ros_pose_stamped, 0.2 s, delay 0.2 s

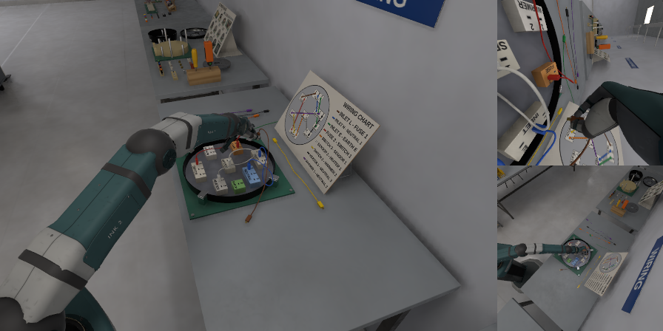R 871 234 124, 62 -32 -72, 53 84 8, 0, tips 13 37 123, 16 58 125, 7 45 63. Base. Camera 150 -361 766, 57 51 -65, 66 -75 0
pose: {position: {x: 0.8713, y: 0.2345, z: 0.1242}, orientation: {x: 0.271, y: 0.886, z: -0.066, w: 0.370}}
gripper: {position: 0.0000}
thumb: {thumb_x: 0.0131, thumb_y: 0.0371, thumb_z: 0.1233}
index: {index_x: 0.0159, index_y: 0.0579, index_z: 0.1247}
middle: {middle_x: 0.0069, middle_y: 0.0452, middle_z: 0.0626}
base: {forward: 0.0000, left: 0.0000, turn_left: 0.000}

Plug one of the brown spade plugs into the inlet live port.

pose: {position: {x: 0.8710, y: 0.2339, z: 0.1278}, orientation: {x: 0.271, y: 0.886, z: -0.068, w: 0.369}}
gripper: {position: 0.0004}
thumb: {thumb_x: 0.0197, thumb_y: 0.0688, thumb_z: 0.1075}
index: {index_x: 0.0225, index_y: 0.0271, index_z: 0.1080}
middle: {middle_x: 0.0069, middle_y: 0.0452, middle_z: 0.0625}
